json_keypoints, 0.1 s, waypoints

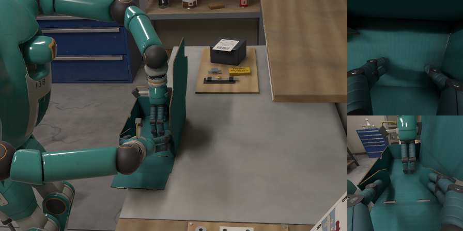R 483 -139 854, 4 94 -34, 100 -4 0, 97, tips 0 -57 146, 12 57 147, -12 57 147. L 502 1 819, 1 -2 -100, 5 100 -2, 80, tips 0 49 145, 12 -47 147, -12 -47 147. Base. Camera 742 -1320 1602, -13 86 -49, 99 12 -6
{"right": {"points": [478.5, -251.5, 894.7, 424.8, -136.1, 854.4, 541.7, -141.0, 854.5], "thumb": [0.0, -57.4, 145.7], "index": [11.5, 56.5, 146.7], "middle": [-11.5, 57.0, 146.8]}, "left": {"points": [501.7, 2.4, 938.6, 504.6, 50.3, 817.9, 500.0, -49.1, 819.4], "thumb": [0.0, 49.3, 145.0], "index": [11.5, -47.2, 146.5], "middle": [-11.5, -47.4, 146.7]}, "base": [0.0, 0.0, 0.000]}

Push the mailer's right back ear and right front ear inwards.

{"right": {"points": [480.2, -231.0, 892.8, 427.1, -115.1, 852.6, 544.9, -121.2, 852.5], "thumb": [0.0, -58.8, 145.7], "index": [11.5, 57.5, 146.3], "middle": [-11.5, 57.4, 146.8]}, "left": {"points": [500.2, 2.1, 922.4, 502.3, 52.8, 802.3, 497.8, -49.4, 802.6], "thumb": [0.0, 48.1, 146.1], "index": [11.5, -53.1, 147.5], "middle": [-11.5, -52.3, 147.6]}, "base": [0.4, -0.3, 0.000]}
